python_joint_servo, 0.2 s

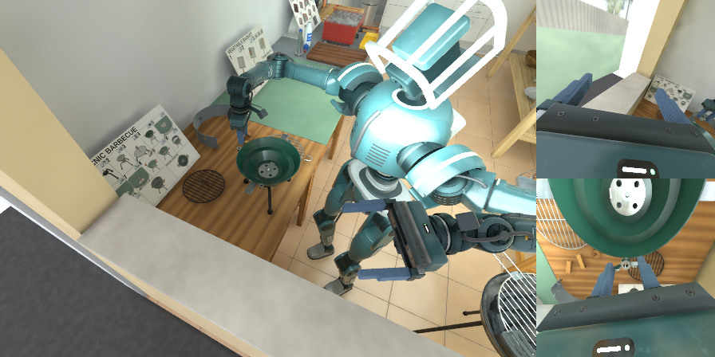R joints 86 54 -73 103 -90 104 -100, 456 -263 280, 1 -1 -100, 52 85 0, 41. L joints 57 126 -37 141 67 -8 -125, 394 320 531, 95 -30 -7, -30 -95 1, 110. Torso joints 500. Base. Camera 602 455 941, -20 -59 -78, -95 32 0
right.servo_j([1.493, 0.939, -1.268, 1.802, -1.575, 1.813, -1.741])
right.gripper.move(0.041)
left.servo_j([0.996, 2.193, -0.646, 2.455, 1.161, -0.141, -2.180])
left.gripper.move(0.110)
torso.move(0.500)
base.move(0.000, 0.000, 0.000)

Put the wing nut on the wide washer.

right.servo_j([1.443, 0.923, -1.286, 1.883, -1.595, 1.769, -1.815])
right.gripper.move(0.031)
